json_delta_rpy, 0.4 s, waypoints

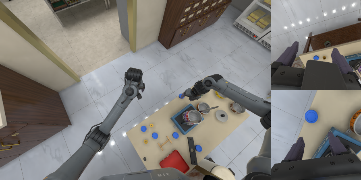R 413 -449 107, -1 1 -100, -43 -90 0, 66. L 462 -28 261, 0 0 -100, 0 -100 0, 94. Base. Camera 216 -6 911, 36 -4 -93, -11 -99 0

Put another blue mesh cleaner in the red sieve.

{"right": {"position": {"x": 46.4, "y": -13.8, "z": -74.0}, "rotation": {"roll": -0.6, "pitch": -0.5, "yaw": 8.3}}, "left": {"position": {"x": 0.1, "y": 0.2, "z": -0.4}}, "base": {"forward": 0.1, "left": 0.0, "turn_left": 0.0}}
